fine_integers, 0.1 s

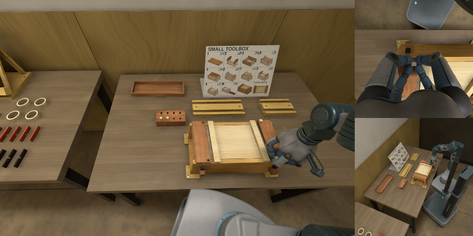R 363 -77 974, 0 2 -100, 37 93 2, 15, tips 0 -16 157, 17 0 157, 0 18 157, -17 0 157. Base. Head 22 54. Camera 8 190 1545, 54 22 -81, 37 -93 0
36318,-7676,97370,-5936,-30846,-298,1498,0,-1635,15696,1718,0,15712,0,1762,15716,-1697,0,15703,0,0,0,3832,9432

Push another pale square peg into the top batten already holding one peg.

36328,-7672,97401,-5936,-30848,-309,2119,0,-1954,15658,2038,0,15671,0,2077,15676,-2020,0,15662,-1,0,1,3829,9431
